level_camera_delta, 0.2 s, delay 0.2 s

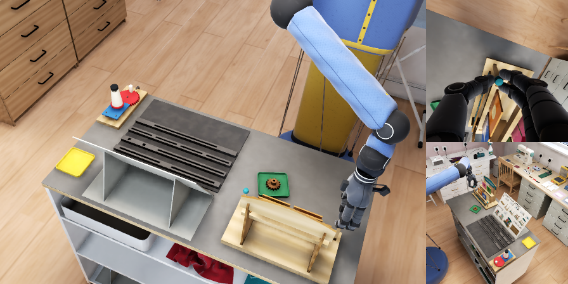R 432 1112 693, -9 99 -12, -16 -14 -98, 7, tips 0 -15 176, 15 13 178, -15 14 178. Base. Camera 2095, 2 74 67, 100 -3 0

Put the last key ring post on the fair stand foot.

R499509498501501501493t500506497i500495498m500495498
